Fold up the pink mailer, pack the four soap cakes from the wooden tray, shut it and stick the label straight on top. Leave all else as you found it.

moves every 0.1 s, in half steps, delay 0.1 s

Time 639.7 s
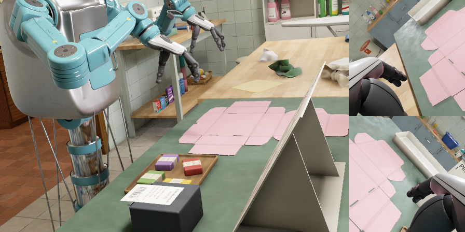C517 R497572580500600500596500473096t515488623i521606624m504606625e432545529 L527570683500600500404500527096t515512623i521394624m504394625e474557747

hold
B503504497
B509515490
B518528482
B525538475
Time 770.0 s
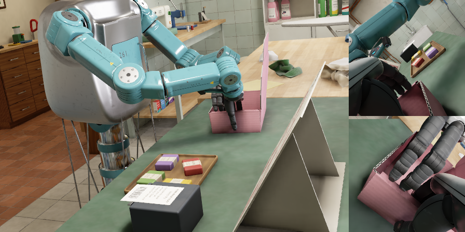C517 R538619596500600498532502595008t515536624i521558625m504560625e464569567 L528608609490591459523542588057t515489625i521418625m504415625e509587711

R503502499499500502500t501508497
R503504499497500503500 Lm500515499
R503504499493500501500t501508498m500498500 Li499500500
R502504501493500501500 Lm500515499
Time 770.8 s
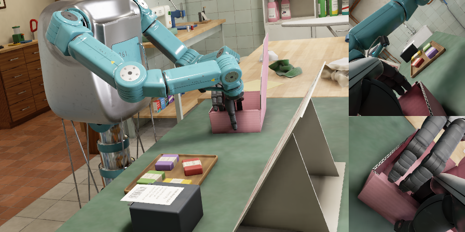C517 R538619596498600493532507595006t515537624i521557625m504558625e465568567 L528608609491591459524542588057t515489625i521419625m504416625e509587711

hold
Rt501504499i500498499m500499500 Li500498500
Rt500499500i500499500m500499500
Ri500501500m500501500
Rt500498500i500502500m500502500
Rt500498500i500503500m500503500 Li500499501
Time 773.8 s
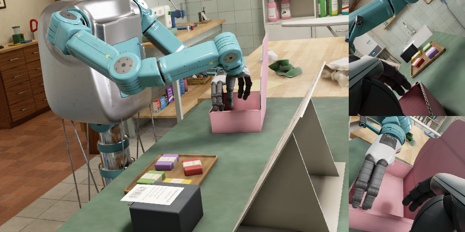C517 R540596587487597522564491577056t515511624i522582625m504583625e464561560 L528608609491591459524542588057t515489625i521417625m504417625e509587711

R498496454530556522500
R498494454530556522500
R498496454530558522500
R498498454532558522500 Lm500513500
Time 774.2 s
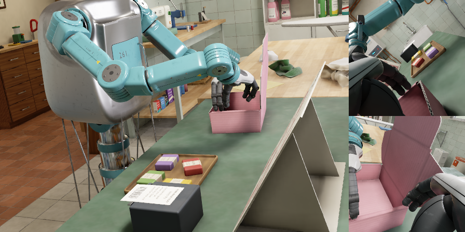C517 R539594579487587548590491542056t515511624i522582625m504583625e456565555 L528608609491591459523542588057t515489625i521417625m504417625e509587711

R501498457534556521500
R510500467537554520500
R521502483540550517500
R532504492545548517500
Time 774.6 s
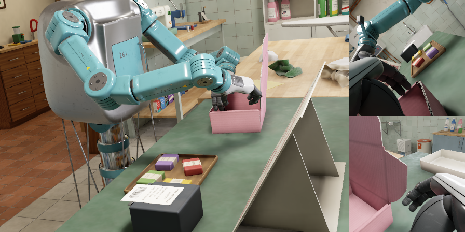C517 R540592571499570571600501500056t515511624i522582625m504583625e448568552 L528608609491591459523542588057t515489625i521417625m504417625e509587711

R537506496547548516500
R537508501547548516500
R535508504547548516500e484526511
R531512520538540512500e484524513 Lm500513499
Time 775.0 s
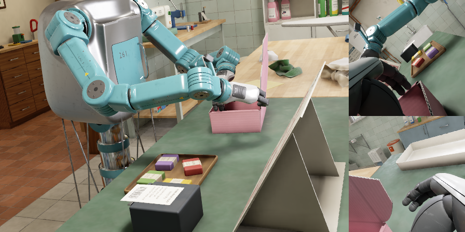C517 R547592571520544587593518469056t515511624i522582625m504583625e446574555 L528608609491591459523542588057t515489625i521417625m504417625e509587711

R523520547521524507500
R516524568508510501500
R515522572
R512514562
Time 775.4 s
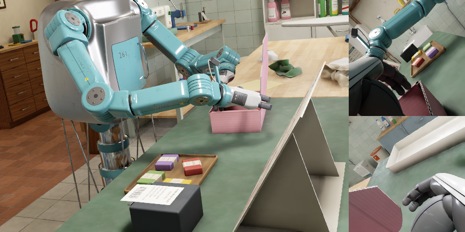C517 R553594580535530589584531456056t515511624i522582625m504583625e443579558 L528608609491591459523542588057t515489625i521417625m504417625e509586711

R511508550
R502504536
R489500519 Lm500513500
R481498509
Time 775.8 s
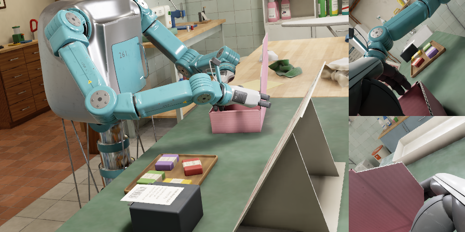C517 R554596591536529589584530456056t515511624i522582625m504583625e444582562 L528608609491591459523542588057t515489625i521417625m504417625e509586711

R480500507i499501500
R483500504
R486500503 Lm500513501
R490502502m500496500
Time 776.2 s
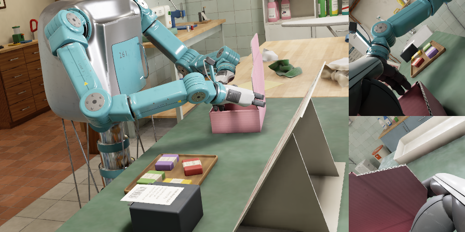C517 R550595593536530589584530456058t515511624i521583625m504586625e440583560 L528608609491591459523542588057t515489625i521417625m504417625e509586711

Rm500494500
R500502500m499492499
Rm499491499
Rm499490499
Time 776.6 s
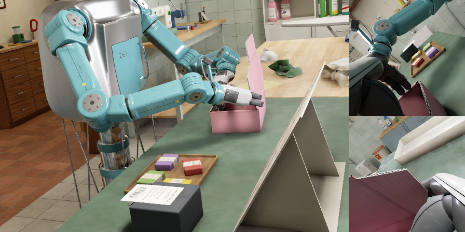C517 R549595593536529589584530456060t515511624i521583625m504588626e438583560 L528608609491591459524542588057t515489625i521417625m504417625e509586711

Rm500489499
Rm500489499
Rm500489498
Rm500488498 Lm499513500
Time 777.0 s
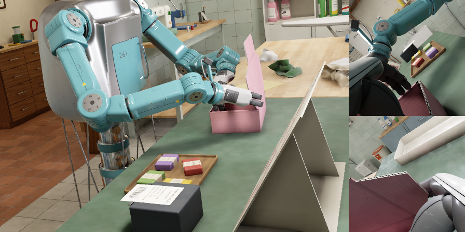C517 R549595593536529588584530456059t515511624i521583625m504587626e438583560 L528608609491591459524542588057t515489625i521417625m504417625e509587711

R509504493m500488498
R528506475m500488498
R534502447501500503500m500490498
R516496418
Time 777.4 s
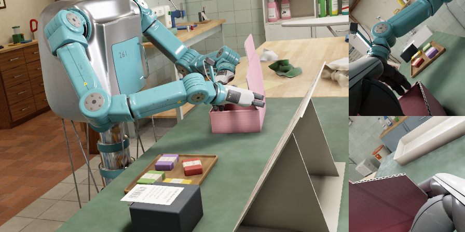C517 R551595591536529589585530456055t515511624i521583625m504579625e441582561 L528608609491591459524542588057t515489625i521417625m503417625e509587711

R490492408494496499500m500504501 Lm500514500
R470492419481486494500m500508502
R459496448468476488500
R452498479458466486500m500505501 Lm501514500
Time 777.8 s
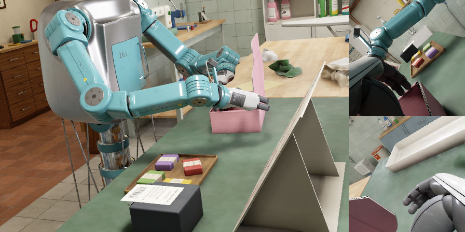C517 R550594575532534588587527458055t515511624i521583625m504578625e442577556 L528608609491591459524542588057t515489625i521417625m503417625e509587711

R450502500453460484500m500502500
R449502508451460483500
R446504509451460483500 Lm500514499
R445504511450460485500
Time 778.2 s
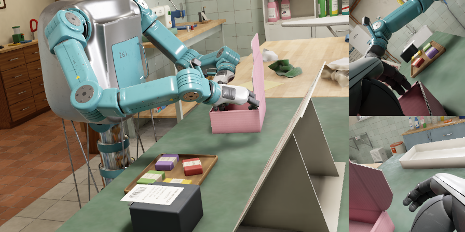C517 R538595573516560579597504478057t515511624i521583625m504583625e437575552 L528608609491591459524542588057t515489625i521417625m504416626e509587711

R445504511450460485500
R444504513451460483500
R442512523452464479500e449484478
R436524542455472472500
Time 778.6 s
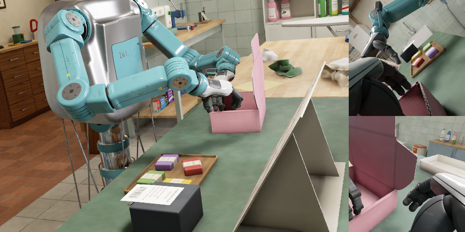C517 R525596574505584554599489508057t515511624i521583625m504583625e429572547 L528608609491591459524542588057t515489625i521417625m504417625e509587711

R431536559462482466500
R432544571473492462500
R435548579478496460500
R436548581480496461500
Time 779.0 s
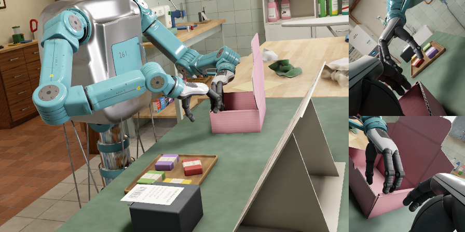C517 R511603585521593530592471527057t515511624i521583625m504583625e411572545 L528608609491591459524542588057t515489625i521417625m504417625e509586711

R451544577485498465500
R482538566489500476500 Lm501513500
R512532553492500488500
R531526544
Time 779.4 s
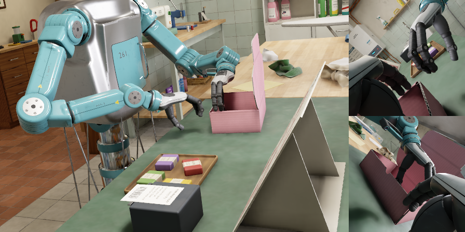C517 R502612601543588520582452532057t515511624i521583625m504583625e396581556 L528608609491591459524542588057t515489625i521417625m504417625e509586711

R535520530
R528510510 Lm500513500
R523504497
R518502493
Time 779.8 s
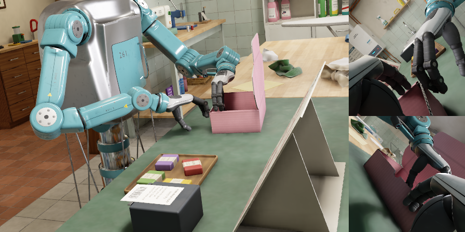C517 R508615607545587518581452533057t515511624i521583625m504583625e401589563 L528608609491591459523542588057t515489625i521417625m505417625e509586711

R516502494
hold
R506504496m499503500
Rm499504500
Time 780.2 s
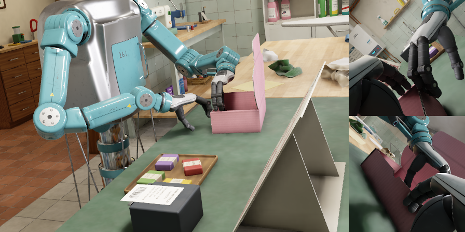C517 R510615607545587518581451534055t515511624i521583625m505580625e403589563 L528608609491591459523542588057t515489625i521417625m504417625e509586711

Rm499505501
hold
Rm498506501
R503502497 Lt500498500i500503500m500508500
R487498494m498506500 Lt500493500i500508500m500502500
R467488490501498503500m499506500 L500532504t500488500i500512500m500501500
R461466470500496504500m500502500 L500510504t500489500i500501500m500500501
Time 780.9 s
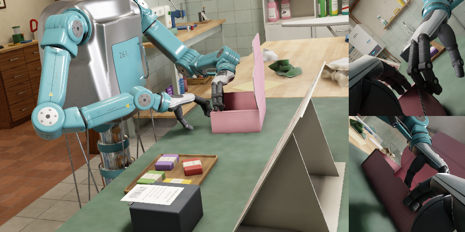C517 R508614606545587518581451534058t515511624i521583625m503585625e402588562 L528608609491591459523542588054t515486625i521417625m504415624e509587711

R474446445497492507500m501498500e489432430 L502482505t500494500i500501500m500500501
R514446436492482518500m501497500e544436428 L509460515513500499500t500502500i500502500m500501501
R554452441487472529500e599464451 L518444529512500497500t500501500i500504500m500504500
R577454444485466535500e636478472 L533458554518500495500i500501500m500501500
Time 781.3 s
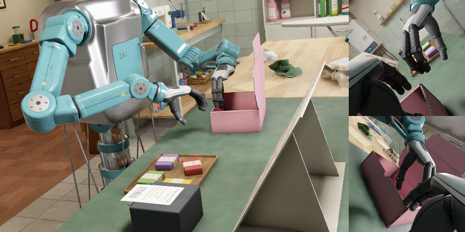C517 R506605596535592518581461543058t515511624i521583625m504584625e402577550 L529602611491593465523536590047t515479625i521419625m504415626e512585711

R582454446487462536500m500499500 L546476574524500495500t500497500i500506500m500506500
R585456445487462536500 L554486587527502494500t500496500i500510500m500510500
R581454448485464535500 L555486589527502492500i500512500m500512500
R556466466490476524500 L553488588529502493500t500496500i500506500m500511500
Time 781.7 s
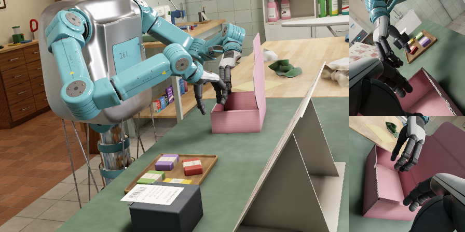C517 R523596584506599514573487567057t515511624i521583625m504583625e432571547 L539597628496598481525519595036t515477625i521427626m504424626e519578718

R523484486493490510500 L553488588529500493500i500504500m500506500
R502500496 L551488588528500495500t500499500m500501500
L550490587527502494500t500497499i500504499m500500499
L540510568522502494500t499500500i500501500m500501500
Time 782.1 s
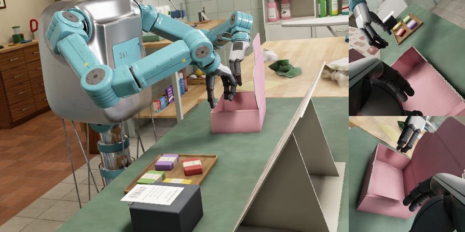C517 R527593581497599510568495573057t515511624i521583625m504583625e447565549 L550595647500600501526498597027t515474625i521433626m504431626e525569726

L526530542514500497500m500502500
L510528517507500499500t500501500
Li500499500
L500504500
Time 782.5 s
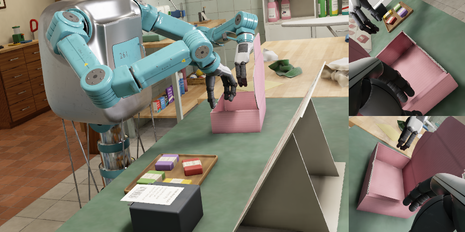C517 R527593581497600509568495573057t515511624i521583625m504583625e446565549 L555599656502599510526489596026t515474624i521433626m504433625e525567730

hold
hold
L496510498
L494520498
L494526498
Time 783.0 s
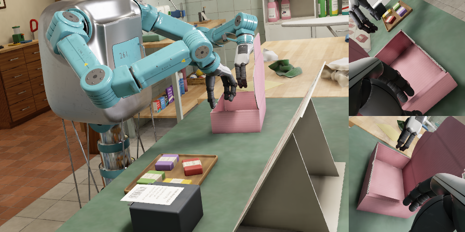C517 R527593581497600509568495573057t515511624i521583625m504583625e446565549 L555600656502599510526489596026t515474624i521433625m504433625e525568730

L499528497
L500530500
L501532503
L500532504m500497501
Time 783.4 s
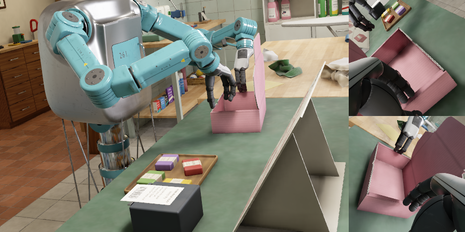C517 R527593581497600509568495573057t515511624i521583625m504583625e446565549 L554604655503600509526491596023t515474624i521435624m504436624e524569730

Lm500495502
hold
Li501495502
Lm499493503
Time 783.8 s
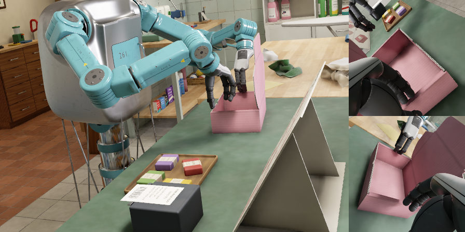C517 R527593581497600509568495573057t515511624i521583625m504583625e446565549 L554604654503600508526492596022t515474624i521436624m504437623e524570730

Li501494502
L501528507i500493502m499492503
hold
R508502506497492501500t500505500i501494500m500494500 Li500492502m499490504
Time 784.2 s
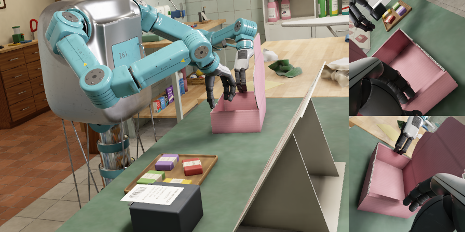C517 R527593581497600509568495573057t515511624i521583625m504583625e446565549 L554604654503600508526492596022t515474624i521436624m504436623e524570730

R520506519493478501500t500511500i501488500m500489500 Li501492503m499490505
R528510532489466500500t500512500i500488500m500488500 Lm500489505
R531510535487462501500t500511500i500489500m500489500 Li501491503
R530510532485462500500t500503500i500496500m500495500 Li501490502m500489505
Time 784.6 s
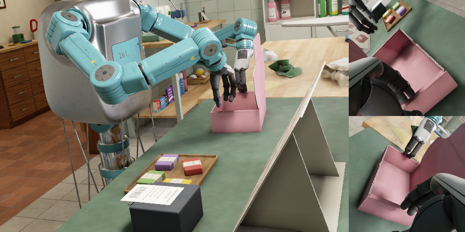C517 R530594585496600503554499584036t515521625i521572625m504572626e453564552 L554604655503600508526492596023t515474624i521435625m504435624e524570730

R530510532485464500500t500503500i500497500m500497500 Lm499488505
R526514531487468499500 Li500490502
R522520525491474500500t500507498i500495499m500497499 Li500490502m499487505
R515526515493482501500t500502500i500499500m500499500 Li500502500m499487506
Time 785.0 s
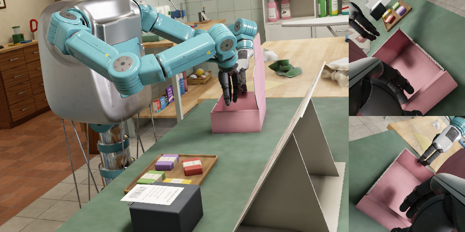C517 R535597591497600492532508594028t515525625i521568625m504568626e464560559 L554604654503600508526492596027t515474624i522426627m504436623e524570730

R508528506t500506498i500497499m500498499 Li500506498m499486506
R504530502498498499500t500498501i500502501m500501500 Li500507498m499485506
R503532499 Lm499485507
R502530501t500497501 Lm499484507
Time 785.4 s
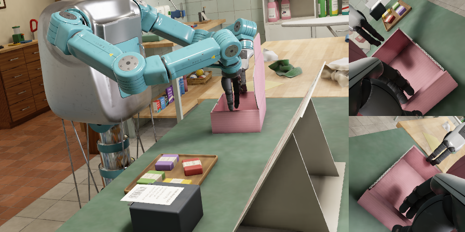C517 R537602593497599490526511596023t515528624i521566625m504567625e467561563 L554605654503600508526492596025t515474624i521432625m504436622e524570730

R502530501 Lm499483507
R501532498 Lm499482507
R501530494m500504503 Lm499482507
Ri500501500
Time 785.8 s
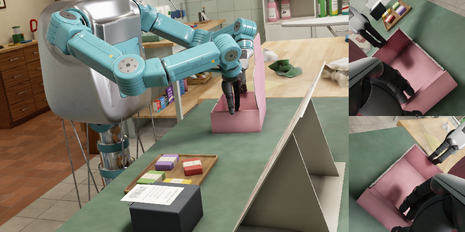C517 R537605594499600491526509596023t515526624i521567626m504562621e466563563 L554604655504600508526492596025t515474624i521432625m504435623e524570730

Lm499482507
Rm499508506
Rm499509506
Rm499510507 Li499501500
R500522491m499511507 L502524505t500504500i499497500m499476507
R500512491m499513508 L502500505t500509500i499491500m500469506
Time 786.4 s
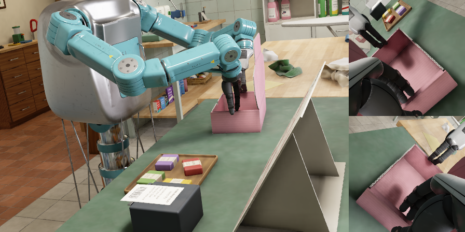C517 R537605594499600491526509596023t515526624i521568625m504562621e466563563 L554604655504600508526492596025t515474624i521432625m504435623e524570730

R499500493m499514508 L502476505505498504500t500514500i500483500m500463504
R501488494m499516508 L508462508500484511500t500512500i500487500m500468500
R500482496m499515507 L515452515492468518500i501493500m500503497
R499486497m499511504 L521468527487456525500m500515497
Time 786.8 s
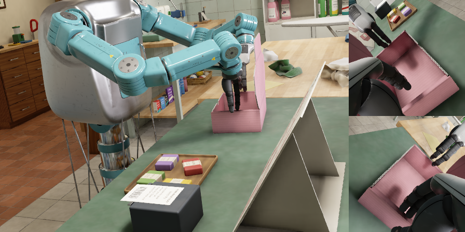C517 R537602592498599490526510596028t515526624i521568625m504572628e466562563 L555598656498600508519493598064t515487624i521417625m504398628e525568731

R499494497m500507502 L524484530483448530500m500517498
R499506497m501494497 L525494533484444532500i500501500
R501516498m501491496 L523496532484444532500
R500524500m500490496 L522496534482444531500
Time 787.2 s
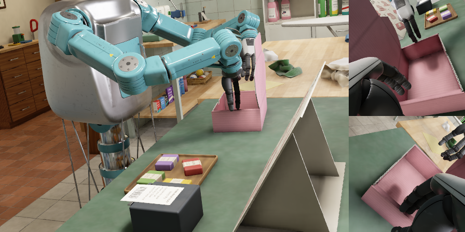C517 R537602592497599490526511596031t515526624i521568625m504577630e466561562 L559594662476597491481504598057t515489624i521417625m504416625e522570738

R500528500m500493497 L522496534482444531500
R499532497m500494497 L522496534482444531500
R498538495 L521496531484444532500
R497538492 L523498532484444532500
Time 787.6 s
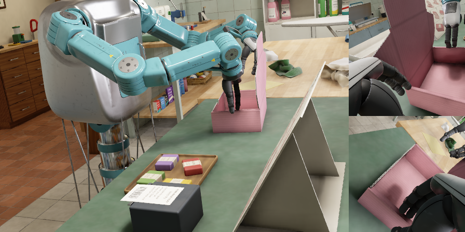C517 R537604593499600491526509596023t515526624i521562623m504567625e466562563 L563593668464587466442508581057t515489624i521417625m504417625e516573747

R496534494i500509504m500501501 L523498527481444533500
R499528497i500515505 L524500519479446534500
Ri501522507 L526500509476450535500
R500524500i501525507 L528502497473452536500
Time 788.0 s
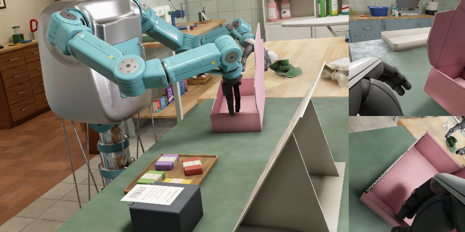C517 R537605592498600491526510596018t515526624i520551619m504567625e466563563 L567591673463570439414499551057t515489624i521417625m504417625e508576755

R500524500i501528508 L528504486471454537500e477522497
Ri501531508 L528504481469454537500
Ri501533507 L526504481470454535500
Ri501535506 L519506471473458532500
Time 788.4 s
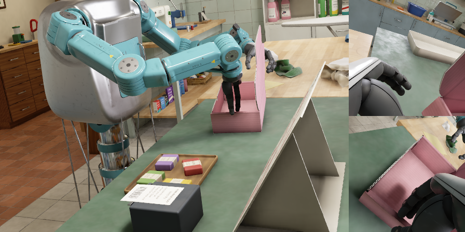C517 R537605593498600491526509596020t515526624i521556622m504567625e466562564 L573590669472545415404482522057t515489624i521417625m504417625e504580754

Ri501533504 L507504457477466527500
Ri500528502 L493504445487480516500
L483504445
Rm500497499 L487502464
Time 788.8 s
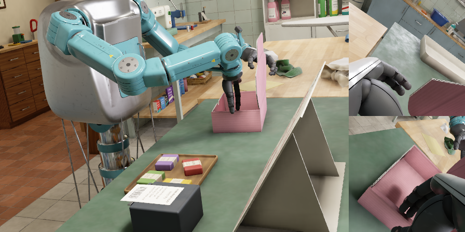C517 R537604593498600492526508596027t515526624i521567625m504570626e467562564 L573590660485530406405469506057t515489624i521417625m504417625e500586749

L497502486
Rm500495498 L502502496500500500500
hold
Rm500494498
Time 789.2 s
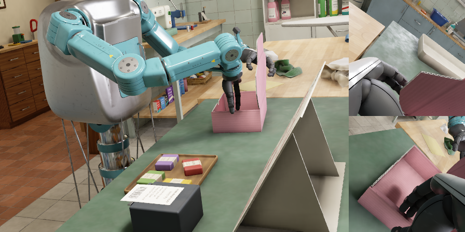C517 R537604593498600492526508596027t515526624i521567625m504570626e466562564 L572590657485530406405469506057t515489624i521417625m504417625e499588746

hold
Rm500493498 L505504498
L508506497
Ri501525502m500492497 L510506498
L507504499
Rm501491497
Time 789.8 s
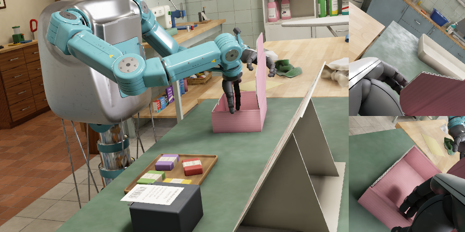C517 R537604593498600493526508596027t515526624i521567625m504570626e466562564 L572591657485530406405469506057t515489624i521417625m504417625e500588746

hold
hold
R497532497m500491497 L497502497
R497526497m500490496 L488504497500502500500
R497524497i500526501 L480504500
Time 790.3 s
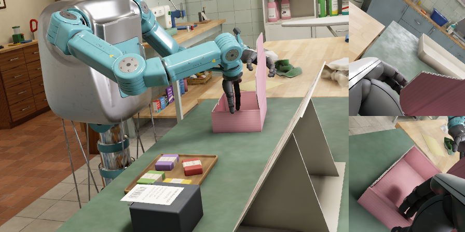C517 R537604593498600492526508596027t515526624i521567626m504570626e467562564 L572591657485530406405469506057t515489624i521417625m504417625e500588746

Rm500489496 L478502506
Rm500488496 L475500507
Ri500495500 L474500504
Ri500480499m500501501 L468502499
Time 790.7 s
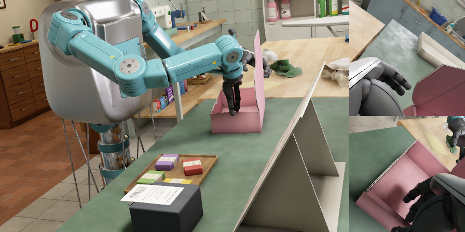C517 R537606593497600491526510596033t515526624i521591627m504557620e466563564 L567591658484530406405469506057t515489624i521417625m504417625e496589749

Ri500479499m500504502 L464502493
Ri500487498m500507503 L463502484
Rm500508504 L464502472500500500500
Rm500509505 L467500460507496490500
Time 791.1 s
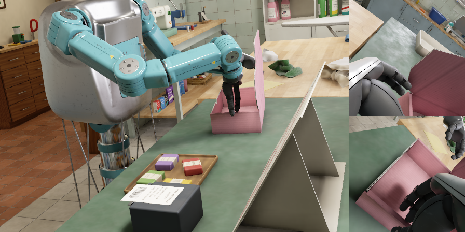C517 R537606593498599490526510596022t515526624i521568626m504559620e466563564 L559591656484530406405470506057t515489624i521417625m504417625e492590750

Rm500509505 L474498449516490479500
Rm499510505 L482494442522482470500
Rm499510505 L492492438526478465500
Rm499511506 L502494440528476466500
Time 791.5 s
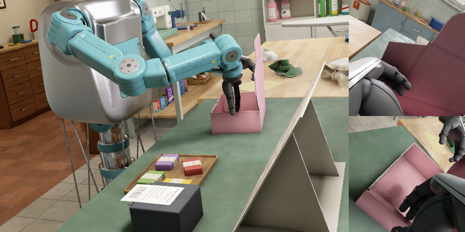C517 R537605593498600490526510596024t515526624i521567625m504563622e466563564 L554590645499542409401486495057t515489624i521417625m504417625e487596740

Rm499511506 L511498444528476471500e492516412
R499514497m499512506 L517502451528478475500e511504433
Rm499512505 L523504458526480476500e528494451
Rm500503501 L525504467519484482500e525492463
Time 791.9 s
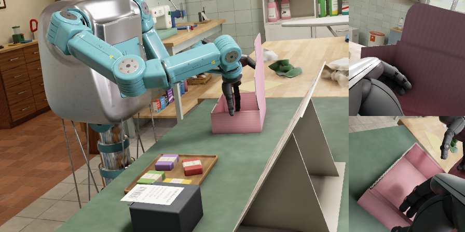C517 R537606593498599490526510596029t515526624i521568625m503573628e466563563 L558591634523557421403509478057t515489624i521417625m504417625e486600723

Rm501495497 L521504476511490490500
Rm501493497 L512502488
L503502499
L485500515492506508500
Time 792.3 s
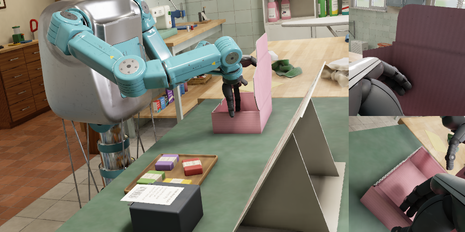C517 R537607593497599490526511596027t515526624i521568625m504569626e466563564 L562591630532561427405517473057t515489624i521418625m504417625e490599716

Rm500499500 L468496530483514514500
L455496548472524525500
L450498559469530530500
L457500560491536516500e515468617
